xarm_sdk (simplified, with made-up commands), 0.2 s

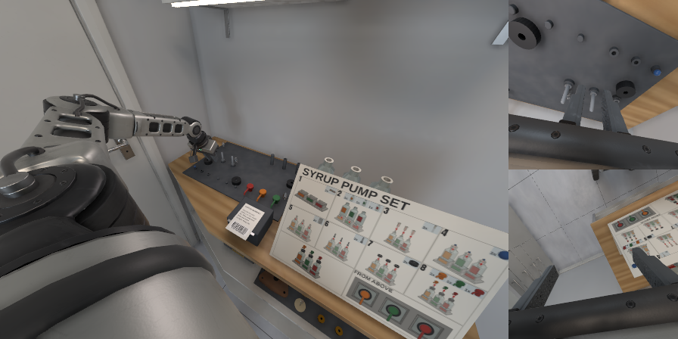R 371 -284 432, 0 0 -100, 0 100 0, 110. L 415 632 98, 39 15 -91, -37 93 0, 24. Base. Head 44 40. Camera 101 60 548, 55 54 -64, 70 -71 0
right.set_servo_cartesian([370.6, -283.7, 432.4, 180.0, 0.1, 179.9])
right.set_gripper_position(850)
left.set_servo_cartesian([414.8, 632.2, 97.7, -179.8, 24.5, -158.0])
left.set_gripper_position(189)
base.move(0.0, 0.0, 0.0)
head.move(44.4, 39.6)

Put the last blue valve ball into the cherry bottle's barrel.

right.set_servo_cartesian([370.8, -283.7, 432.3, 180.0, 0.0, 179.9])
left.set_servo_cartesian([393.3, 678.2, 83.7, -180.0, 25.0, -156.6])
head.move(44.3, 39.5)
